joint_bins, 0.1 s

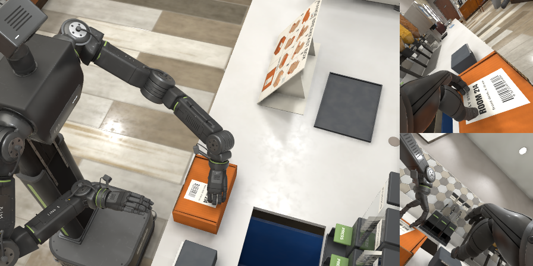R joints 6 51 -63 128 -73 -67 103, 430 -157 1071, 86 5 -51, 52 -1 86, 62, tips 12 2 104, 18 77 106, 3 76 105, -11 77 102, -23 78 91. L joints 57 6 -54 46 74 -65 -54, 604 -10 986, -2 2 -100, -20 98 3, 37, tips 13 -15 105, 18 -64 105, 3 -65 105, -11 -64 102, -23 -66 92. Torso joints 891. Base. Camera 814 -641 2323, -20 53 -83, 95 32 -3

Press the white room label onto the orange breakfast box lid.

128 128 128 127 129 128 128 196 128 128 128 128 128 128 128 128 128 128 128 128 128 128 128 128 127 128 124 129 129 125 117 128 128 128 128 128 128 128 128 128 128 128 128 128 128 128 128 128 128 128
